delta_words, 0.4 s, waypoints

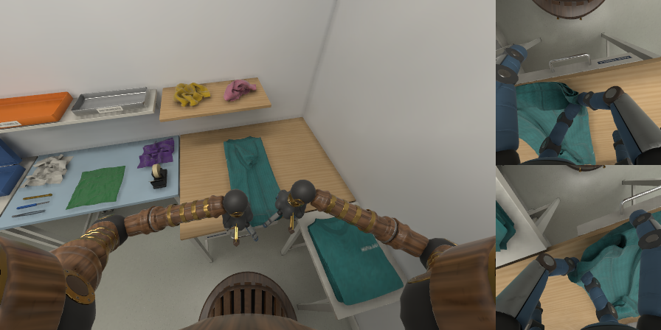R 173 819 362, -5 98 20, -60 -19 78, 1, tips 0 -10 176, 116 0 177, 0 11 174, -127 0 173. L -49 819 314, -3 99 17, -69 10 -71, 0, tips 0 11 174, 116 0 177, 0 -8 172, -116 0 177. Base. Head 0 52. Camera 1697, 0 79 61, 100 0 0

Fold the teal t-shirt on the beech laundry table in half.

R up 1 near 1 close 1t500522484i500500500m500471478r497499498 L up 1 near 1 tipaway 0t500482487i500500500m500524481r499500499 B442488500 E500500
